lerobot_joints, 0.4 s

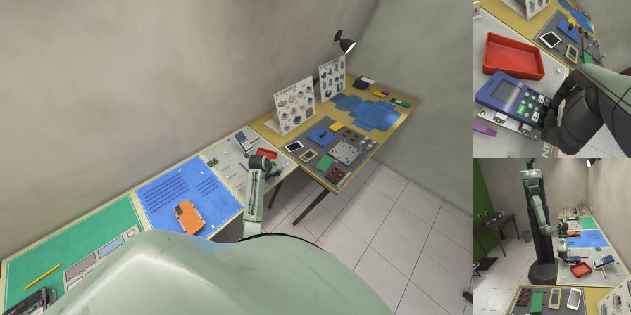R joints -32 11 105 -27 -90 43, 572 218 38, 0 0 -100, 96 -30 0, 6, tips 22 38 129, 24 73 131, 8 53 80, -14 49 72. Torso joints 614. Base. Head 40 52. Camera 88 49 805, 47 40 -78, 64 -76 0
{"j1.pos": -32.5, "j2.pos": 10.9, "j3.pos": 104.8, "j4.pos": -27.2, "j5.pos": -89.8, "j6.pos": 43.4, "grip.pos": 5, "thumb_x.pos": 22.3, "thumb_y.pos": 38.0, "thumb_z.pos": 128.5, "index_x.pos": 23.8, "index_y.pos": 73.0, "index_z.pos": 130.9, "middle_x.pos": 7.9, "middle_y.pos": 52.9, "middle_z.pos": 80.3, "ring_x.pos": -13.6, "ring_y.pos": 49.3, "ring_z.pos": 71.9, "t1.pos": 613.7, "forward.pos": 0.0, "left.pos": 0.0, "turn_left.pos": 0.0, "pan.pos": 40.1, "tilt.pos": 51.6}

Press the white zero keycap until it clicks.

{"j1.pos": -33.3, "j2.pos": 10.5, "j3.pos": 105.4, "j4.pos": -29.2, "j5.pos": -88.8, "j6.pos": 43.8, "grip.pos": 4, "thumb_x.pos": 22.4, "thumb_y.pos": 39.3, "thumb_z.pos": 128.5, "index_x.pos": 23.6, "index_y.pos": 73.7, "index_z.pos": 131.0, "middle_x.pos": 8.0, "middle_y.pos": 52.3, "middle_z.pos": 88.4, "ring_x.pos": -13.6, "ring_y.pos": 48.3, "ring_z.pos": 78.9, "t1.pos": 613.7, "forward.pos": 0.0, "left.pos": 0.0, "turn_left.pos": 0.0, "pan.pos": 40.1, "tilt.pos": 51.6}
